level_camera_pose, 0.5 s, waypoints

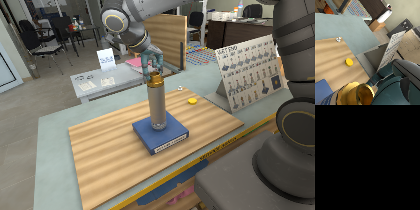R -27 220 507, -1 100 0, 73 1 69, 23, tips 13 15 105, 12 65 105, 6 37 53. Base. Camera 1273, -4 56 83, 100 7 0
R493555377499600500573501569023t500500500i500500500m500500500 B500500500

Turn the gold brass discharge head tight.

R494555376500600500462500592030t499494500i501504500m500499509
